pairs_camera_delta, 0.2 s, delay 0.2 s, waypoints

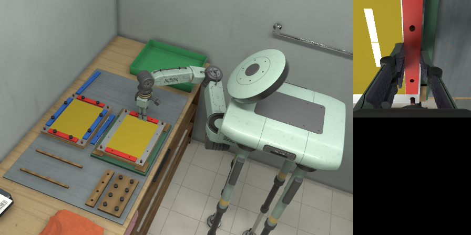R -171 -12 1906, -9 69 72, 35 -65 67, 23. Base. Camera 1457, 10 -69 -72

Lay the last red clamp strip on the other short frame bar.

position x=+0 y=+0 z=+0 rotation rx=+0.1 ry=+0.1 rz=-0.3 grip=+11 | base forward=+0 left=+0 turn_left=+0.0
